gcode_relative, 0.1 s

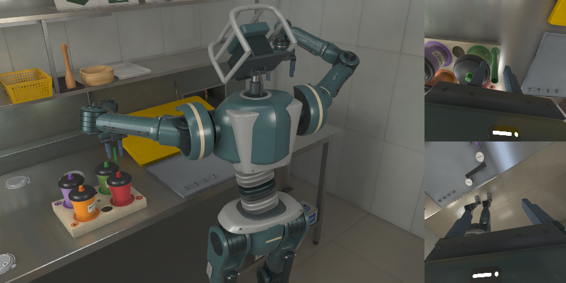R 401 -338 434, 0 0 -100, 0 -100 0, 110. L 496 401 171, 0 0 -100, 13 -99 0, 38. Base. Camera -987 592 902, 83 -36 -43, -40 -91 -2

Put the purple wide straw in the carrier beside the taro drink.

T2 G91 G1 X0.0 Y0.1 Z8.0
